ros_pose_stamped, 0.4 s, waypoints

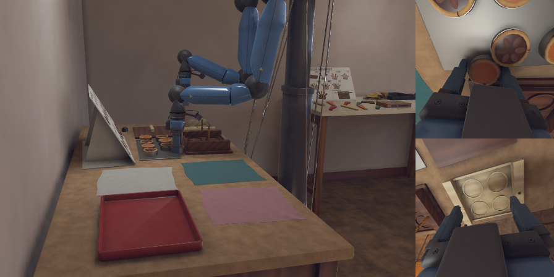R 369 -276 155, 0 0 -100, 0 -100 0, 94. L 437 127 23, 1 0 -100, -18 -98 0, 65. Base. Camera 546 1728 460, -14 -96 -24, -99 14 1
right_pose: {position: {x: 0.3687, y: -0.2762, z: 0.1551}, orientation: {x: 1.000, y: 0.000, z: 0.000, w: 0.001}}
right_gripper: {position: 0.0940}
left_pose: {position: {x: 0.4369, y: 0.1274, z: 0.0229}, orientation: {x: 0.996, y: -0.091, z: 0.003, w: 0.002}}
left_gripper: {position: 0.0649}
base: {forward: 0.0000, left: 0.0000, turn_left: 0.000}

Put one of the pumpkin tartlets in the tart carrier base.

right_pose: {position: {x: 0.3687, y: -0.2762, z: 0.1554}, orientation: {x: 1.000, y: 0.000, z: 0.000, w: 0.001}}
left_pose: {position: {x: 0.4368, y: 0.1275, z: 0.0228}, orientation: {x: 0.996, y: -0.092, z: 0.000, w: 0.001}}
left_gripper: {position: 0.0619}
base: {forward: 0.0003, left: -0.0002, turn_left: 0.000}
